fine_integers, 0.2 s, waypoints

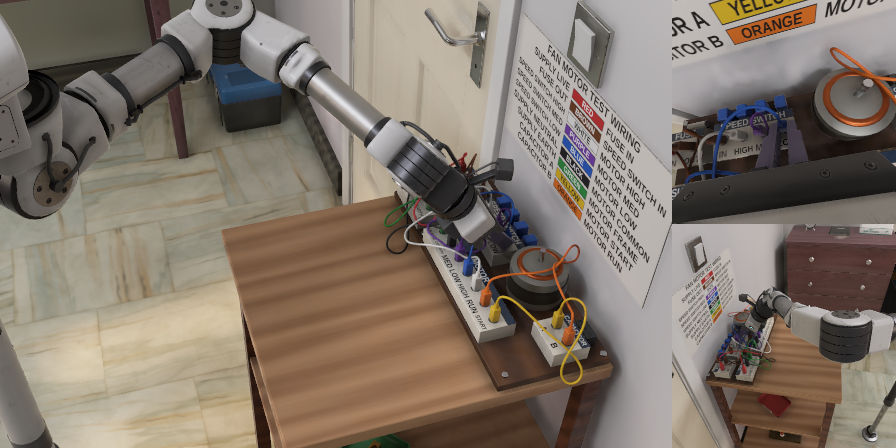R 834 -278 879, 62 -20 -76, -30 -95 0, 10. Base. Camera 80 -944 1802, 41 61 -68, 83 -56 -1
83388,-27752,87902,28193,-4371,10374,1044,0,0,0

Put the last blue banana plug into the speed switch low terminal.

83384,-27762,87655,28238,-4364,10274,1744,-7,39,2
